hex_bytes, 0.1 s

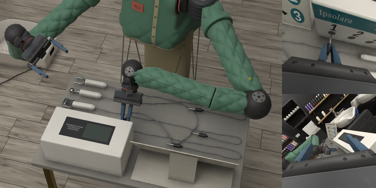R -331 1265 1242, 79 12 -61, -59 42 -69, 110. L -74 1532 1174, -15 79 -59, -97 0 25, 14. Camera 1595, 0 76 65, 100 1 0

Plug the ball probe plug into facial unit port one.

80080080080080080000082F806820800800800FFF
